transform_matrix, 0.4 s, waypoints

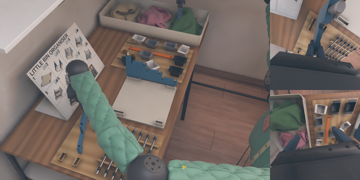R 560 -690 259, 0 0 -100, 0 100 0, 110. L 911 -17 161, 0 0 -100, -99 -12 0, 10. Camera 553 723 1105, 12 -67 -73, -98 -18 0
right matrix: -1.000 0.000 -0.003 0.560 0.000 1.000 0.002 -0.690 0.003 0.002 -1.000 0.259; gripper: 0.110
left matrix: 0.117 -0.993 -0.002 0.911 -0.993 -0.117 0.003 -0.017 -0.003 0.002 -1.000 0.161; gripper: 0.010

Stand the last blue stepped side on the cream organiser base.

right matrix: -1.000 0.001 -0.002 0.560 0.001 1.000 0.002 -0.689 0.002 0.002 -1.000 0.259
left matrix: 0.581 -0.814 -0.004 0.847 -0.814 -0.581 0.004 -0.053 -0.006 0.001 -1.000 0.173; gripper: 0.000
